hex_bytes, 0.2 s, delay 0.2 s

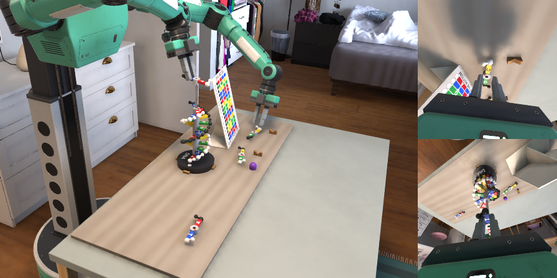R -48 431 1228, 28 93 -26, 68 0 73, 11. L 224 705 1463, -22 93 -30, 81 0 -59, 21. Base. Camera 770, 1 48 88, 100 -3 0

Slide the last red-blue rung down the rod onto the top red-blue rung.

85D8028F28078047FEFF6800800800800800800CE9800800800
